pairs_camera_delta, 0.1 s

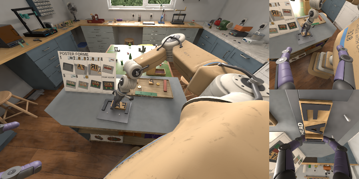R -143 93 605, -47 54 70, -15 73 -67, 45, tips 0 -31 146, 0 30 146. L -227 105 173, 48 -1 88, 84 27 -46, 126, tips 0 75 146, 0 -74 147. Base. Head -42 47. Camera 545, 0 -68 -73

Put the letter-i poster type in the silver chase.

R: position x=+2 y=+3 z=+3 rotation rx=+2.0 ry=+0.0 rz=+0.0 grip=-15 thumb thumb_x=+0 thumb_y=+12 thumb_z=-3 index index_x=+0 index_y=-16 index_z=-5 | L: position x=+0 y=+0 z=+0 | base forward=+0 left=+0 turn_left=+0.0
